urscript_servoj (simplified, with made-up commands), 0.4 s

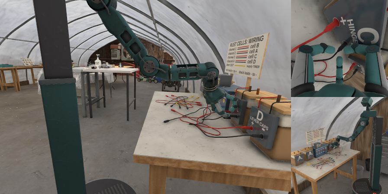R joints 38 32 62 24 -78 47, 567 -356 77, 41 -52 -74, -23 -85 47, 25, tips 0 -21 137, 18 10 136, -18 11 137. Torso joints 731. Base. Camera -135 -694 327, 52 81 -25, 84 -54 2
servoj([0.6662, 0.5659, 1.0850, 0.4236, -1.3629, 0.8182])
rq_move(211)
set_thumb([0.000, -0.021, 0.137])
set_index([0.018, 0.010, 0.136])
set_middle([-0.018, 0.011, 0.137])
set_torso([0.731])
set_base([0.000, 0.000, 0.0000])

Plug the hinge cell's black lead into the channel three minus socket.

servoj([0.6808, 0.3907, 1.5199, 0.3807, -1.7343, 0.5890])
set_index([0.017, 0.010, 0.136])
set_middle([-0.018, 0.010, 0.137])
